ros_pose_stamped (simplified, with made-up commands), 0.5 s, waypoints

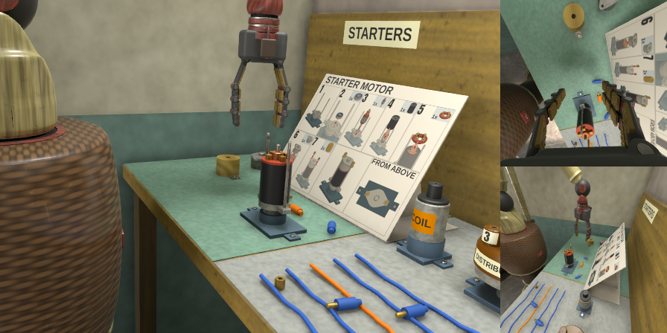R 519 127 179, -1 -2 -100, 98 -21 -1, 80. Camera 61 -741 347, 44 86 -27, 90 -44 6
pose: {position: {x: 0.5193, y: 0.1275, z: 0.1790}, orientation: {x: 0.778, y: 0.629, z: -0.011, w: 0.004}}
gripper: {position: 0.0798}

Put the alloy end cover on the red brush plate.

pose: {position: {x: 0.6152, y: 0.2950, z: 0.1406}, orientation: {x: 0.853, y: 0.523, z: -0.003, w: 0.003}}
